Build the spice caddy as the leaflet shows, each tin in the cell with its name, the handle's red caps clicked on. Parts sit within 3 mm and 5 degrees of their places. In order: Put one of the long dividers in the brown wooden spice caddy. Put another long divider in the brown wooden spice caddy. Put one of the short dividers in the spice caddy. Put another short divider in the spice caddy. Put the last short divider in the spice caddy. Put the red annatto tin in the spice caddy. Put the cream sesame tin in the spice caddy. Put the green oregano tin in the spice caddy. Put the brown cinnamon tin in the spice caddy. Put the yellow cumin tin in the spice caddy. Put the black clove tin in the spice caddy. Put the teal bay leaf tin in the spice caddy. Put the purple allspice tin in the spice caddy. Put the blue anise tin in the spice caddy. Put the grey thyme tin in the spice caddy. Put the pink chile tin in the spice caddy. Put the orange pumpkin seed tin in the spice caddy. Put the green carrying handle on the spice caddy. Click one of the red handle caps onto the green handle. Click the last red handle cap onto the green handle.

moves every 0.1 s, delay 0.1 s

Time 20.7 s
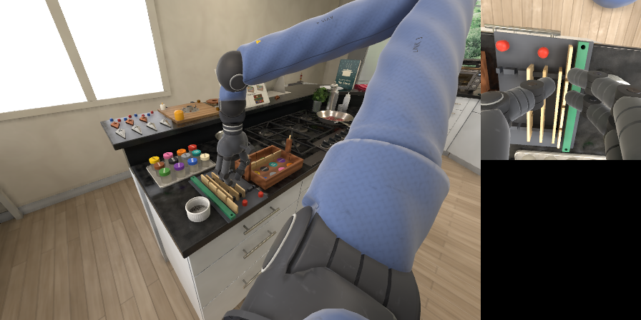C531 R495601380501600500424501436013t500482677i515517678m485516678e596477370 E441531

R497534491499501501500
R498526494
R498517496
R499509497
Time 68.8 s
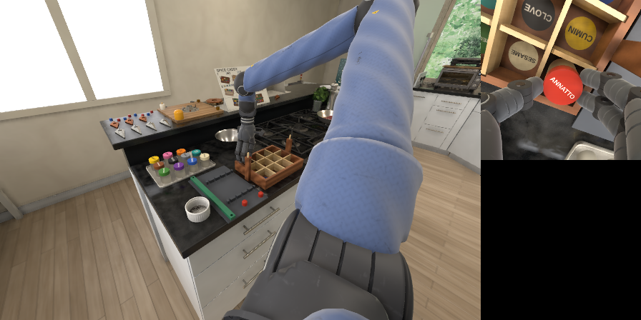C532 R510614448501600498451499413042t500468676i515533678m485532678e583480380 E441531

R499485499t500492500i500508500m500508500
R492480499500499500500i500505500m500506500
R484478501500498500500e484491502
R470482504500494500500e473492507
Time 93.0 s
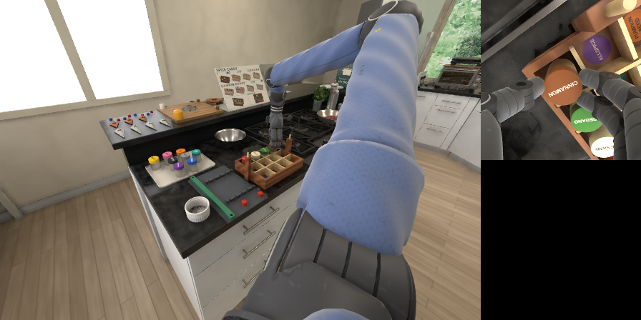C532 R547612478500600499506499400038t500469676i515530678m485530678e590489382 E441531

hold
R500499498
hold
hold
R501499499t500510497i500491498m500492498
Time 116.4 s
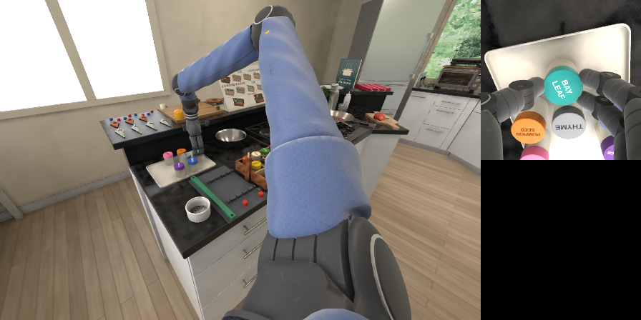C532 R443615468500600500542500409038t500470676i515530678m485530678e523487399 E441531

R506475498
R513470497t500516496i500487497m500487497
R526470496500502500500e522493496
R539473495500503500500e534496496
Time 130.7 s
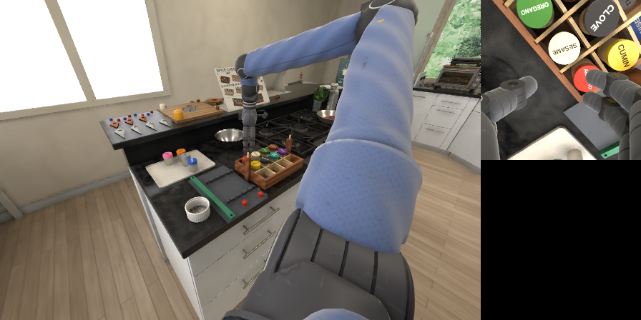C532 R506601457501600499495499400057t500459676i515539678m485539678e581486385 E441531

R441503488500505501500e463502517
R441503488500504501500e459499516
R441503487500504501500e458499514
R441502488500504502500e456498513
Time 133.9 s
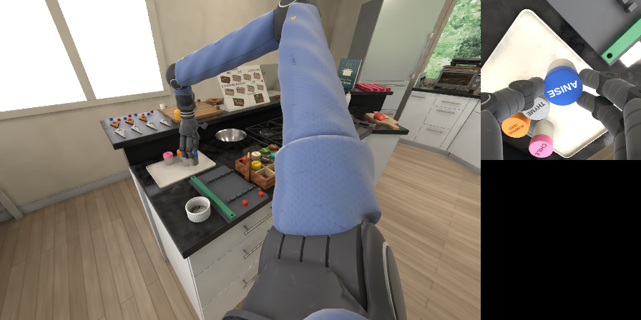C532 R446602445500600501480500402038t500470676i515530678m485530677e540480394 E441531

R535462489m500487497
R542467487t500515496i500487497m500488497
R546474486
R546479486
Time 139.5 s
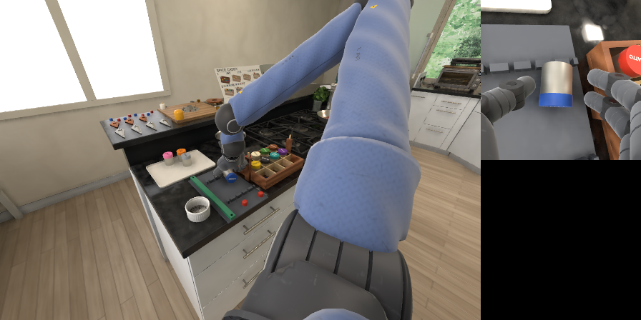C532 R490617422492579561587475543062t500457677i515542678m485542678e579478381 E441531

R501518498e496516512
R500513498
R500506498
hold
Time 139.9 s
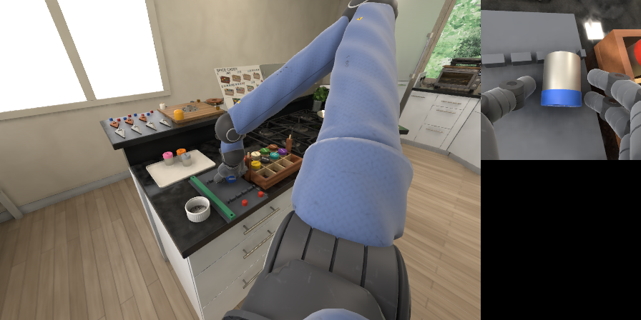C532 R490624422492578561587475543061t500458676i515542678m485542678e577483386 E441531

hold
R500501499t500503501i500496500m500496500
Rt500511500i500488500m500488500
Rt500511500i500488500m500488500
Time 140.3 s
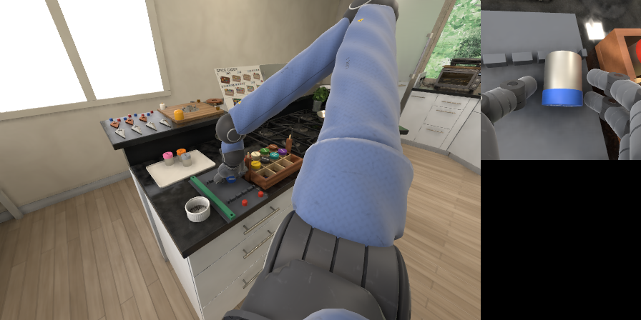C531 R490624422491579561587476543057t500460676i515540678m485540678e577484386 E441531

Rt500503500i500497500m500498500
R501499499t500510497i500492498m500493498
Rt500519494i500485496m500486496
Rt500525491i500480494m500480494
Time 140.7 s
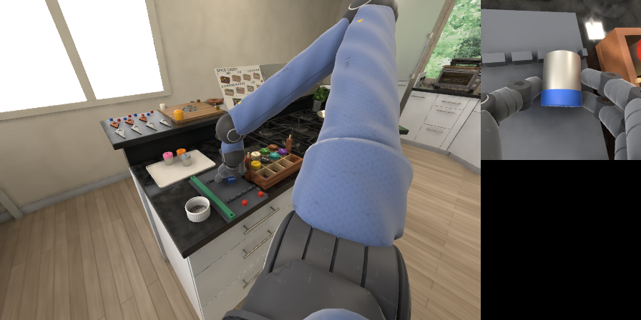C531 R490625422492579561587476543040t500469676i515532678m485532677e577484386 E441531

Ri500480494
Rt500524492i500479494m500480495
Ri500480494m500481495
Rt500523492
Rt500522493i500481495m500482495
hold
Rt500521493i500482495m500483495
hold
Ri500483495
R500497498t500520494m500484496
R500492499
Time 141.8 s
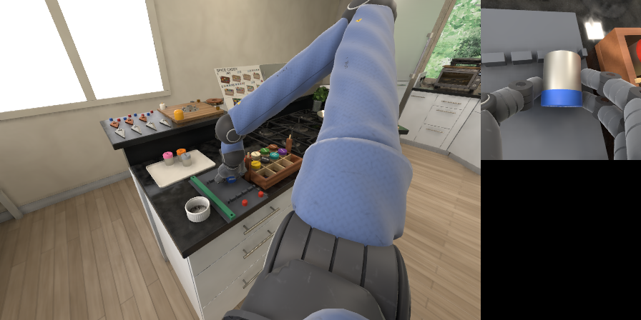C532 R490625422492579561587475543039t500469676i515531678m485531678e577484386 E441531

R499485498
R499478496496502500500
R498474495491504501500
R497478495482507502500e525499486
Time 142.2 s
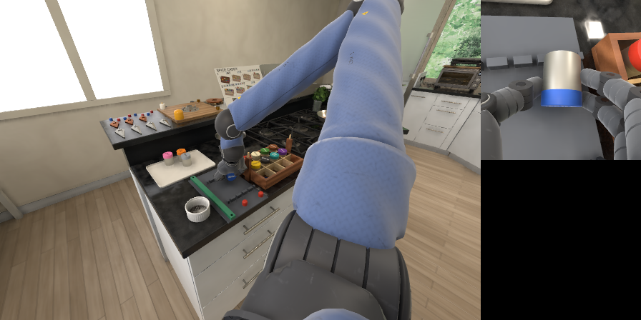C532 R490619422493580560587476542040t500469676i515531678m485531678e578479382 E441531

R497486496475509502500t500519494i500484496m500485496e525511494
R497491497470511501500e514513502
R496494496468512500500e502512508
R496495495467511499500
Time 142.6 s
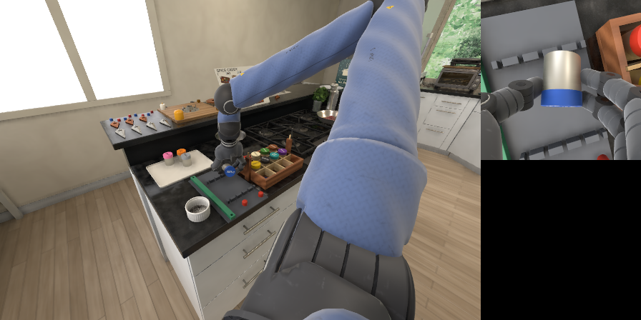C531 R489614420497595530593492535040t500469676i515531678m485531678e585480379 E441531

R497496495467510498500
R497497495469509497500
R499498495472508496500
R499499495474506496500
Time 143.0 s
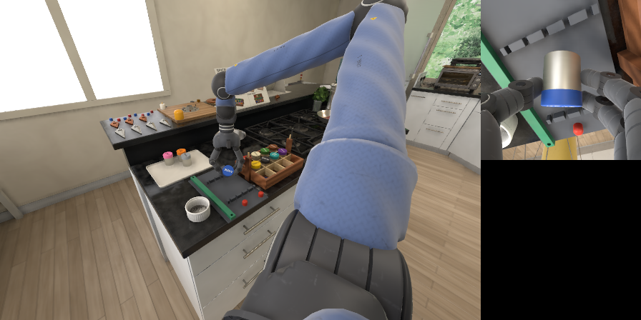C532 R487612416500598478598504519040t500469676i515531678m485531678e577485387 E441531

R499501495477504496500
R499501496479504496500
R499501496480504497500
R499502495481503497500e449498513
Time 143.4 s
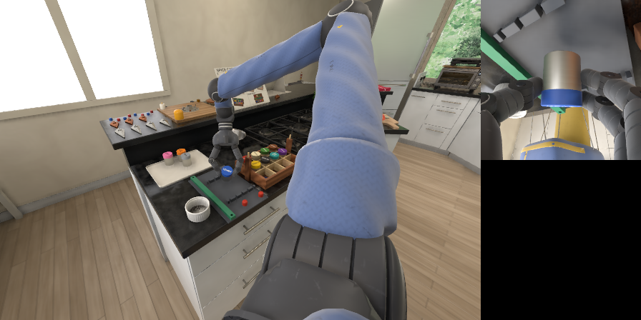C532 R486612413502585447599504510040t500469676i515531678m485531678e562487394 E441531

R499503494482501496500e437491509
R499503494483501496500e430491507
R499505494484501497500e434498507
R499507494489501498500e455506507
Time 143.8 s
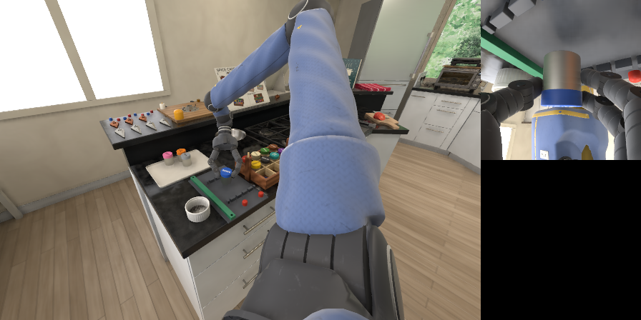C532 R486614411504567426600501507040t500469676i515531678m485531678e536484396 E441531

R500509495495501499500
hold
R501500498
R500498498
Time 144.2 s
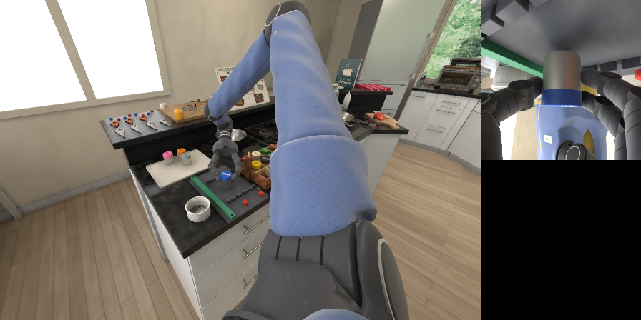C532 R485616410504561421600500506040t500469676i515531678m485531678e533486398 E441531

hold
hold
hold
R500501498499500499500
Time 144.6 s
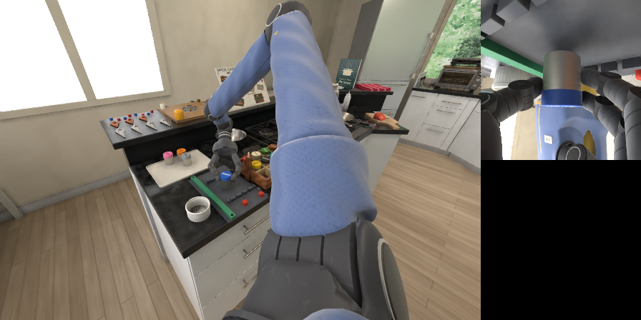C532 R485616410504562421600500506040t500469676i515531678m485531678e533486398 E441531

R499504497498500499500
R498505497498500498500
R499504498498500498500
R500504498
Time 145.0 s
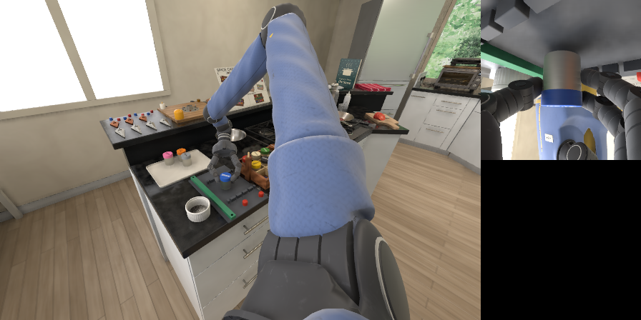C532 R485619409506559420600498506040t500469676i515531678m485531678e527487399 E441531

R501505498
R501504498500500500500
R501502498
hold
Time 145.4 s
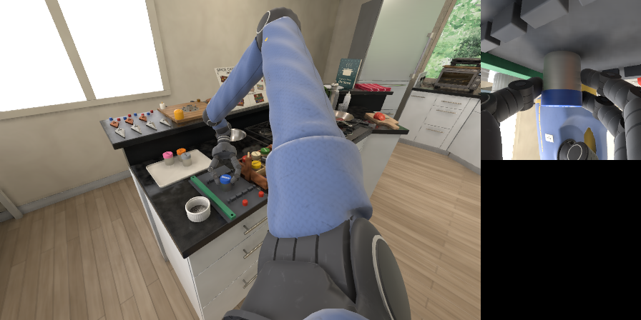C532 R485621409506558419600497506040t500469676i515531678m485531678e527489400 E441531

hold
Rt500509497i500492498m500493498
Rt500499500i500499500m500499500
R501499498t500499500i500501500m500501500
R500498498t500498500i500503500m500503500
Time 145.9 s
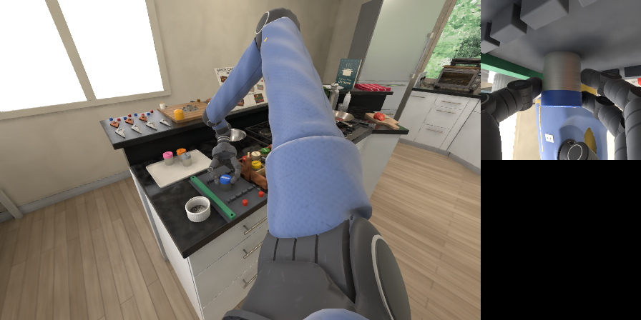C532 R485621409506558419600497506043t500467676i515532678m485532678e526489400 E441531

R500493498t500497500i500504500m500504500
R501488497501500500500t500493500i500507500m500507500
R501486496506500501500i500505500m500505500e520496498
R500486496512500502500e543498497
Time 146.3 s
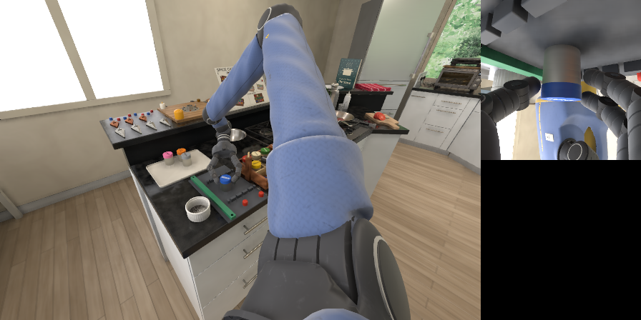C532 R485618409506561421600497506055t500461676i515538678m485538678e532487398 E441531

R501487497515500502500e548497494
R500489496516500501500t500499501e544497492
R499491496517500501500e542498491
R499492497517499502500e536494488
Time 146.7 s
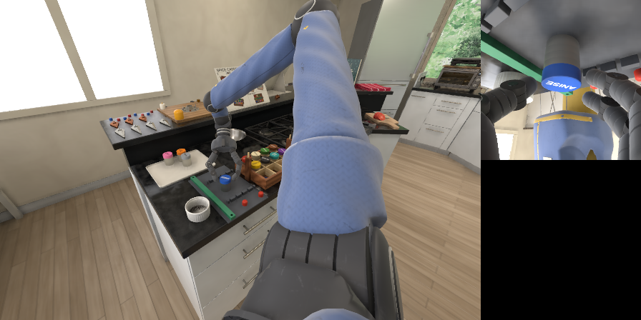C532 R485614408505578438600498506057t500459677i515539678m485539678e554485394 E441531

R499492497517499502500e527486484
R500492496520500502500e522476478
R500491495523500502500e522469472
R500490494525500503500e524475473
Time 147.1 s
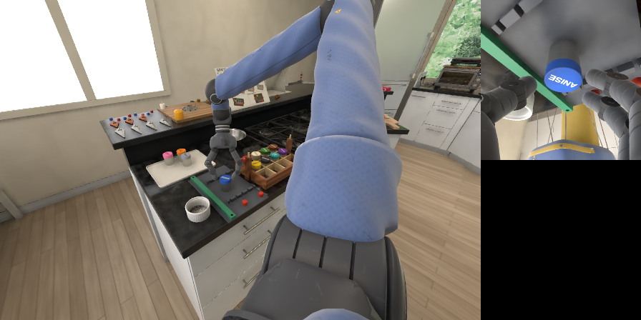C532 R485612408504591460600499506057t500459677i515539678m485539678e563479387 E441531

R500490494526500503500e527483476
R500489494526500503500e523486478
R500492495519500502500e514490485
hold
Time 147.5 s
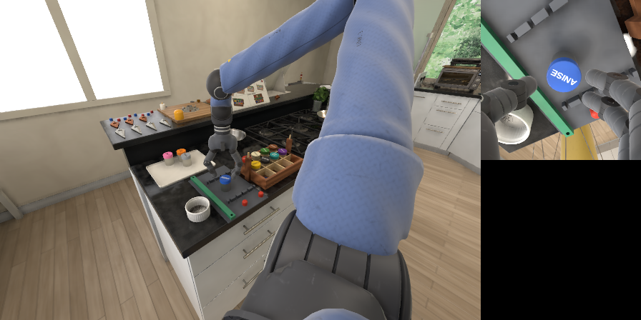C531 R485609408500600498600500507057t500459677i515539678m485539678e574467375 E441531

hold
hold
hold
R501497498
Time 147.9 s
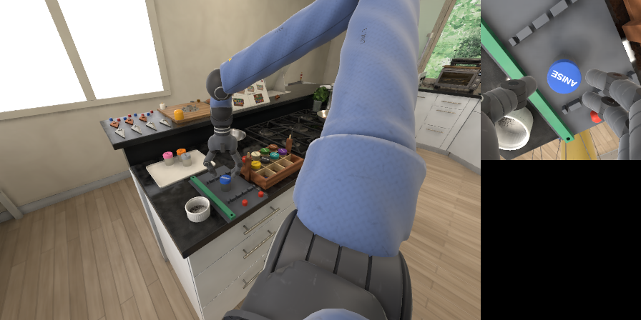C532 R485609408500600499600500507057t500459677i515539678m485539678e575467374 E441531

hold
R501497498
hold
hold
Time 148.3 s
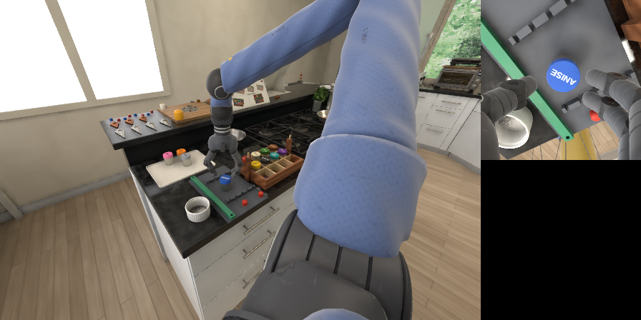C531 R485608408500600499600500507057t500459677i515539678m485539678e575467374 E441531

R501512500501501500500t500502500i500498500m500499500
R502524501t500511500i500490500m500490500
R502518501t500504499i500497500m500497500
R501504500t500513497i500490498m500490498
